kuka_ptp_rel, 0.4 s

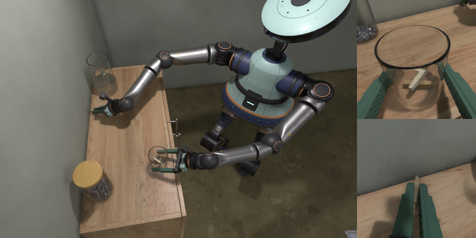R joints 92 47 -112 53 -138 69 95, 602 -622 16, 27 -80 -53, -95 -32 0, 7. L joints 66 -9 -51 41 -94 38 -47, 638 -188 35, 38 -85 -37, -91 -41 0, 74. Torso joints 180. Camera 938 129 917, -49 -34 -80, -59 81 1

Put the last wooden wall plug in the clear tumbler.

R: PTP_REL {A1 9.25, A2 4.85, A3 -3.13, A4 13.94, A5 2.83, A6 3.58, A7 -2.75}
R: GRIP(0.4)
L: PTP_REL {A1 0.31, A2 0.08, A3 -0.09, A4 0.24, A5 -0.17, A6 0.16, A7 0.58}
L: GRIP(66.9)
SET_torso({t1 -3.3})
